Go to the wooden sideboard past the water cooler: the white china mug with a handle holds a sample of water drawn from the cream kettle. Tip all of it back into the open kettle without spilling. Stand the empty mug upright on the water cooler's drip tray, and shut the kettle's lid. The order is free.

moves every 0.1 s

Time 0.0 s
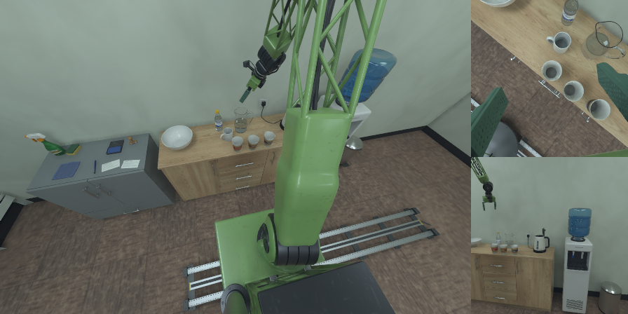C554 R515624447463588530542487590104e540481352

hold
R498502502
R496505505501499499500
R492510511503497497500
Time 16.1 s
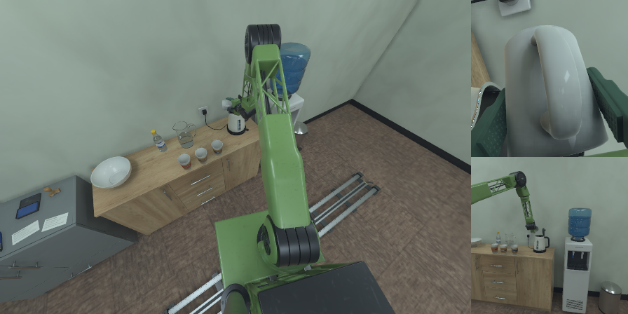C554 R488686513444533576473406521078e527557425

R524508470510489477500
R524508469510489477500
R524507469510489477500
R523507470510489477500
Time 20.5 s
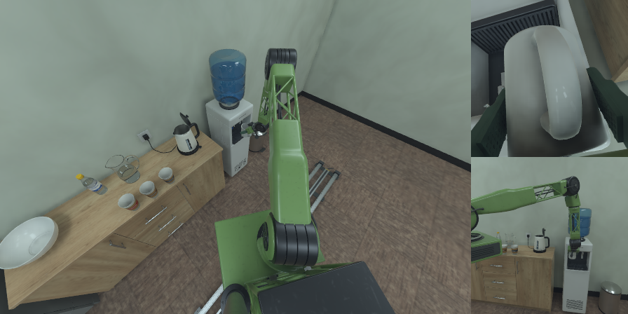C554 R520738494450571549430500429078e550580435

hold
hold
R501503502
R501508504
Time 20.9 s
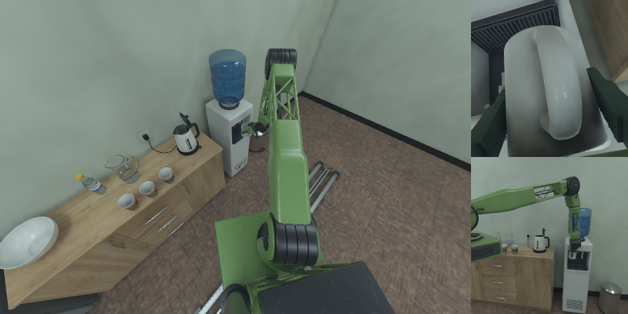C554 R520738494450571549430500428078e550581435

R501516508
R502523512
R503531517
R503538521
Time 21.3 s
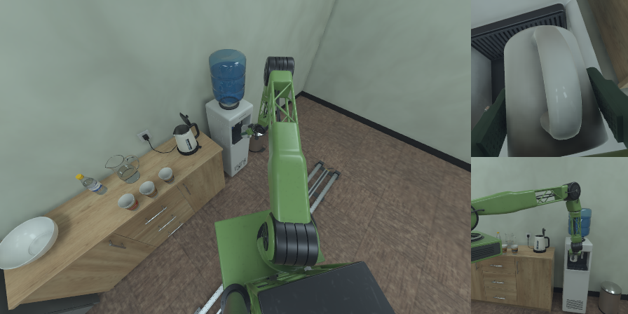C554 R521748499450571549430500428078e551591438

R503542523
R503542524
R500538526
R496533527
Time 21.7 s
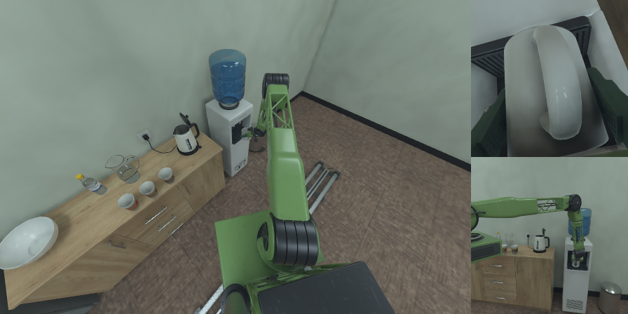C554 R521766510449571549430500428078e551612441

R492525526
R489516525
R486509526
R483506526
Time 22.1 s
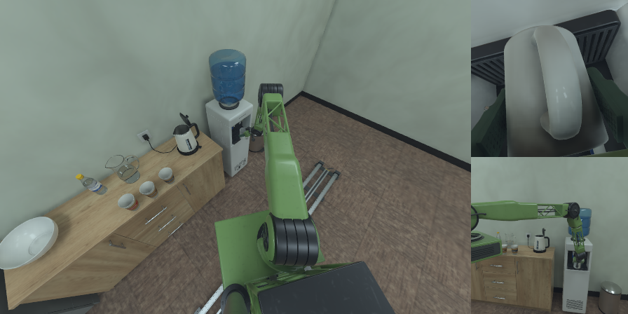C554 R517775521450571549430500428078e547624443

R482504526
R482503525
R484502523
R486502520
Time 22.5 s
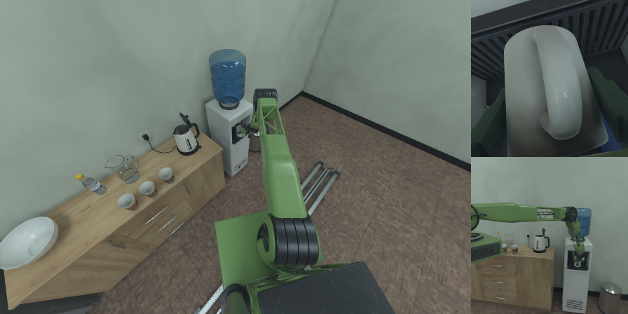C554 R509777532450571549430500428078e542631443

R490504513
R495506507
hold
R500501500
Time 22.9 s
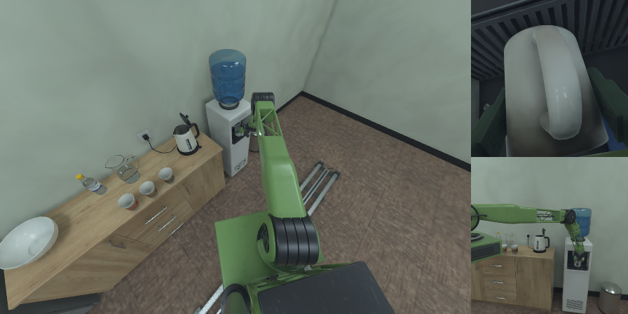C554 R507779536450571549430500428078e539636443

hold
hold
hold
hold
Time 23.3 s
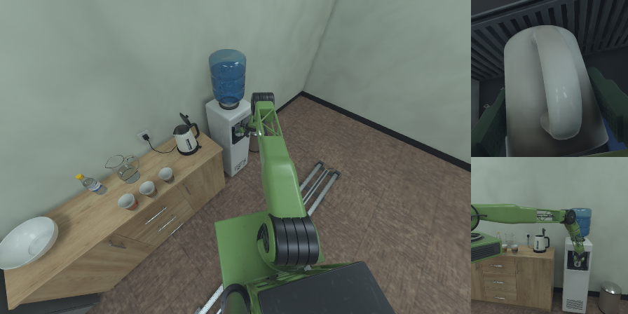C554 R506779536450571549430500429078e539636443

R500501500
R500504500
R500505500
R500505500
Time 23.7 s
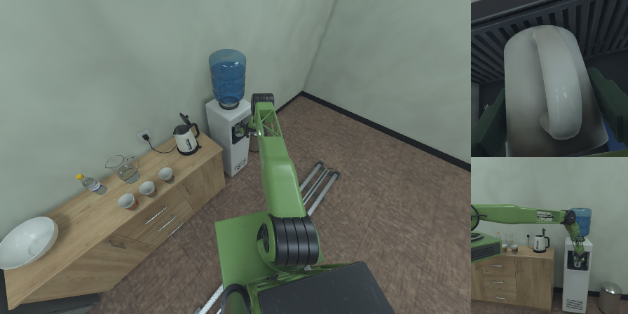C554 R506781536450571549430500428078e539638443

R500504500
R500505499
R500500500
hold
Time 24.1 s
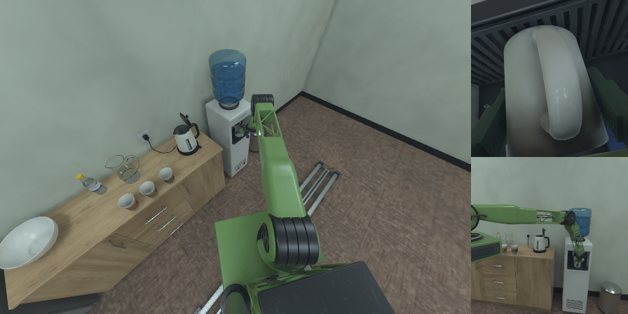C554 R506781536450571549430500429078e539638443

hold
R500500499
hold
hold
